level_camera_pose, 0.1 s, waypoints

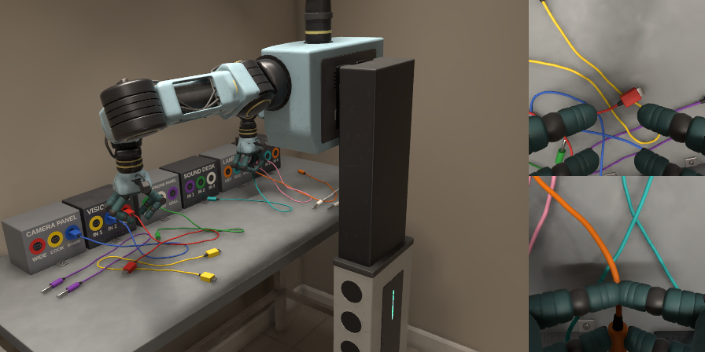R -69 563 1621, 0 100 0, -65 0 -76, 0, tips 19 -4 107, 19 5 108, -19 11 107, -19 -11 107. L -324 500 1124, 0 100 0, -82 0 -57, 25, tips 19 21 109, 19 -20 109, -19 -20 109, -19 20 109. Base. Camera 641, -1 33 94, 100 4 0
R483641655500600500435500424000t500500500i500500500m500500500r500500500 L419625531500600500418500443025t500500500i500500500m500500500r500500500 B500500500

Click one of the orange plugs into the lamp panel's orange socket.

R479645657500600500435500424000t500514487i500480477m500478478r500522478
